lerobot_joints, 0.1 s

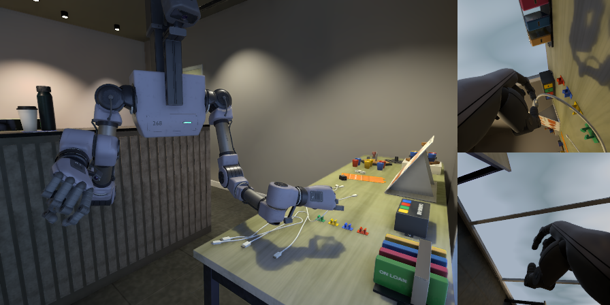R joints 5 10 131 0 -75 -37, 509 -346 1030, 46 -50 -73, 84 51 18, 16, tips 16 25 108, 23 68 109, 5 44 74, -11 40 66, -27 38 59. L joints 16 -1 70 -81 -74 21, 507 439 921, -34 88 -34, -89 -42 -17, 3, tips 15 -33 108, 22 -58 109, 5 -45 63, -12 -43 55, -28 -41 50. Torso joints 470. Base. Camera 1031 -243 1239, -87 46 -16, 46 89 0
{"right_j1.pos": 4.8, "right_j2.pos": 9.7, "right_j3.pos": 130.7, "right_j4.pos": 0.1, "right_j5.pos": -74.5, "right_j6.pos": -37.4, "right_grip.pos": 17, "right_thumb_x.pos": 15.5, "right_thumb_y.pos": 24.9, "right_thumb_z.pos": 108.3, "right_index_x.pos": 22.8, "right_index_y.pos": 67.9, "right_index_z.pos": 109.5, "right_middle_x.pos": 5.0, "right_middle_y.pos": 43.6, "right_middle_z.pos": 74.4, "right_ring_x.pos": -11.3, "right_ring_y.pos": 39.7, "right_ring_z.pos": 66.0, "right_little_x.pos": -27.1, "right_little_y.pos": 38.0, "right_little_z.pos": 59.4, "left_j1.pos": 16.4, "left_j2.pos": -0.5, "left_j3.pos": 70.4, "left_j4.pos": -81.1, "left_j5.pos": -74.2, "left_j6.pos": 21.0, "left_grip.pos": 4, "left_thumb_x.pos": 15.1, "left_thumb_y.pos": -33.2, "left_thumb_z.pos": 108.0, "left_index_x.pos": 21.9, "left_index_y.pos": -58.4, "left_index_z.pos": 109.4, "left_middle_x.pos": 5.0, "left_middle_y.pos": -44.8, "left_middle_z.pos": 62.9, "left_ring_x.pos": -11.8, "left_ring_y.pos": -43.1, "left_ring_z.pos": 55.2, "left_little_x.pos": -27.9, "left_little_y.pos": -40.6, "left_little_z.pos": 50.5, "t1.pos": 469.6, "forward.pos": 0.0, "left.pos": 0.0, "turn_left.pos": 0.0}

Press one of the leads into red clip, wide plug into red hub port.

{"right_j1.pos": 4.8, "right_j2.pos": 9.7, "right_j3.pos": 130.7, "right_j4.pos": 0.1, "right_j5.pos": -74.5, "right_j6.pos": -37.4, "right_grip.pos": 16, "right_thumb_x.pos": 15.4, "right_thumb_y.pos": 24.8, "right_thumb_z.pos": 108.3, "right_index_x.pos": 22.7, "right_index_y.pos": 68.0, "right_index_z.pos": 109.5, "right_middle_x.pos": 5.0, "right_middle_y.pos": 42.8, "right_middle_z.pos": 74.6, "right_ring_x.pos": -11.4, "right_ring_y.pos": 39.6, "right_ring_z.pos": 66.0, "right_little_x.pos": -26.9, "right_little_y.pos": 38.0, "right_little_z.pos": 59.5, "left_j1.pos": 24.0, "left_j2.pos": 1.7, "left_j3.pos": 57.0, "left_j4.pos": -80.7, "left_j5.pos": -72.2, "left_j6.pos": 26.9, "left_grip.pos": 0, "left_thumb_x.pos": 17.1, "left_thumb_y.pos": -45.2, "left_thumb_z.pos": 103.5, "left_index_x.pos": 20.9, "left_index_y.pos": -45.4, "left_index_z.pos": 100.9, "left_middle_x.pos": 5.0, "left_middle_y.pos": -45.2, "left_middle_z.pos": 61.8, "left_ring_x.pos": -11.6, "left_ring_y.pos": -42.4, "left_ring_z.pos": 55.8, "left_little_x.pos": -27.5, "left_little_y.pos": -40.0, "left_little_z.pos": 51.2, "t1.pos": 469.6, "forward.pos": 0.0, "left.pos": 0.2, "turn_left.pos": 0.0}
